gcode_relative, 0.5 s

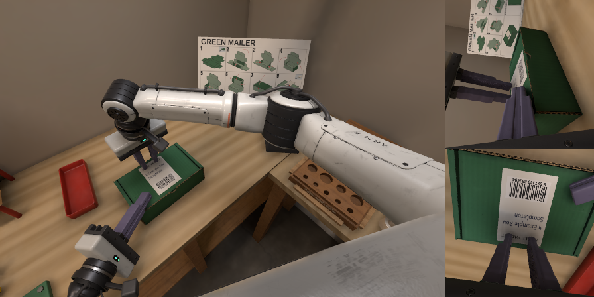R 525 94 85, 20 10 -97, -46 89 0, 26. L 411 112 80, 86 -47 -21, -32 -16 -94, 0. Base. Head -17 51. Camera 140 -22 554, 61 -18 -77, -29 -96 0

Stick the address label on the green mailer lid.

T1 G91 G1 X-48.3 Y-25.2 Z-2.1
T2 G91 G1 X0.0 Y-0.6 Z0.2
